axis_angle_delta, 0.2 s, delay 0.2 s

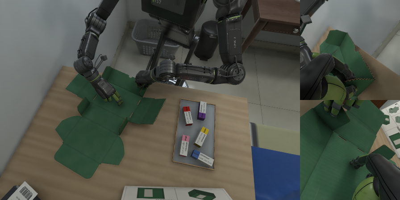R 499 -96 15, 3 3 -100, 14 99 3, 96, tips 15 -12 122, 24 106 124, 6 106 125, -10 40 66, -21 39 60. L 380 39 66, 10 0 -100, -2 100 0, 0, tips 16 -39 124, 23 -52 124, 4 -52 126, -10 -40 59, -21 -40 53. Base. Camera 778 271 798, -41 -20 -89, -48 88 2

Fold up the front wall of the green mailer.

right position: -0.4 -0.2 -1.5; rotation: -0.75 0.67 0.02 1.8; gripper: 8.8; thumb: 0.1 0.5 0.1; index: 0.0 0.0 0.0; middle: 0.0 -0.8 0.1; ring: 0.0 0.0 -0.1; little: 0.1 0.0 0.0
left position: 4.1 0.2 0.7; rotation: -0.08 1.00 0.04 7.0; thumb: -0.1 -1.7 -0.7; index: -0.2 0.7 -0.3; middle: 0.1 1.2 -0.7; ring: -0.1 -0.1 -0.2; little: 0.0 -0.1 -0.2
base: 0.0 0.0 0.0
